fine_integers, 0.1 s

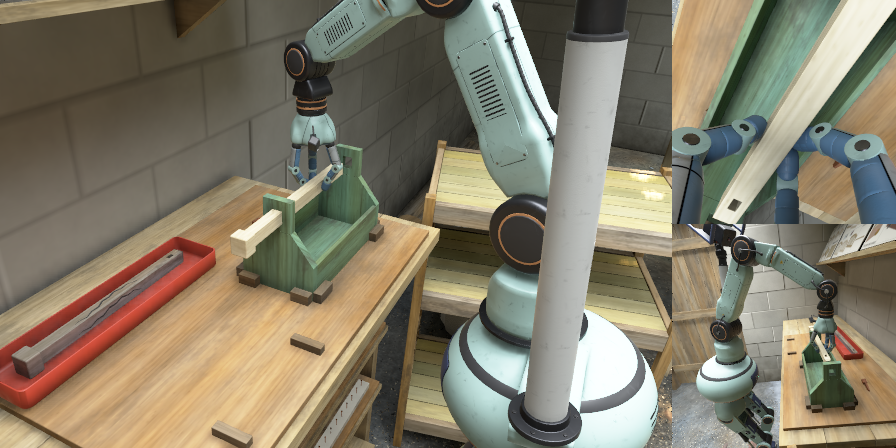R 442 -142 184, -7 0 -100, 100 1 -7, 16, tips 0 -23 147, 8 9 143, -9 9 143. Base. Camera -56 798 676, 37 -79 -48, -89 -45 4
44234,-14178,18442,-21781,-21939,728,1648,0,-2336,14669,844,903,14266,-936,903,14276,0,0,0

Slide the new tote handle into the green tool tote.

44201,-16471,18442,-21808,-21985,804,28,0,-434,13859,-145,-102,13566,47,-2,13567,-9,17,-2
